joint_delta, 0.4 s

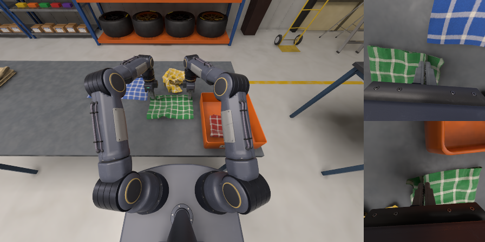R joints -16 67 1 45 -17 84 -68, 604 -51 855, -17 0 -99, -99 0 17, 2. L joints -4 58 -1 53 -18 80 -80, 604 191 856, -16 0 -99, 99 0 -16, 2. Torso joints 453. Base. Head 0 58. Camera 43 1 1452, 53 0 -85, 0 -100 0

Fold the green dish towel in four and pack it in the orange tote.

R504514500487501503497498 L504511500493500498498498 B500500500
